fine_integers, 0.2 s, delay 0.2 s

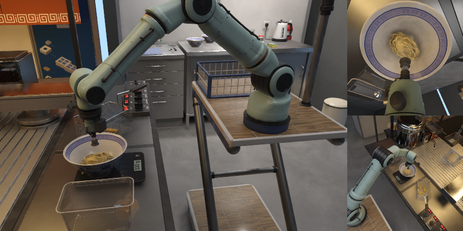R 392 -691 112, 0 0 -100, -87 50 0, 40. Camera 1146 -545 547, -90 12 -42, 14 99 -1
39159,-69138,11183,-15773,27165,-7,4000

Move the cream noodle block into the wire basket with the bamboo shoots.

38874,-69194,7838,-15772,27166,-13,0
